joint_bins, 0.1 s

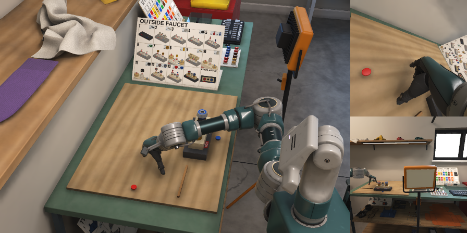R joints 101 107 -108 115 -133 74 -105, 363 -561 56, -1 -3 -100, 50 -87 2, 70, tips 15 -12 123, 16 103 125, 6 43 74, -10 40 66, -22 39 60. Torso joints 683. Base. Camera 440 607 1152, -11 -79 -60, -99 13 0

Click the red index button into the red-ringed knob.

127 126 128 129 129 126 126 165 128 132 128 128 123 127 128 128 128 128 128 128 128 128 128 128 128 128 128
